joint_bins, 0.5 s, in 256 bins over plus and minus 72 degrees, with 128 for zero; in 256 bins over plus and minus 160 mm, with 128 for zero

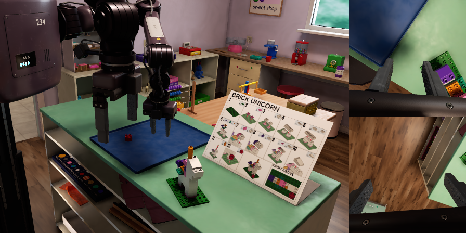R joints 133 30 -122 100 -76 34 154, 489 -153 377, 0 0 -100, 0 100 0, 110. L joints 103 50 -122 113 -74 -5 64, 417 267 166, 0 15 -99, 100 5 1, 43. Torso joints 874. Base. Camera 786 -667 644, -30 87 -38, 94 34 5

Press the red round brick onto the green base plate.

128 128 128 128 128 128 128 255 120 152 118 143 126 108 145 101 128 128 128 128
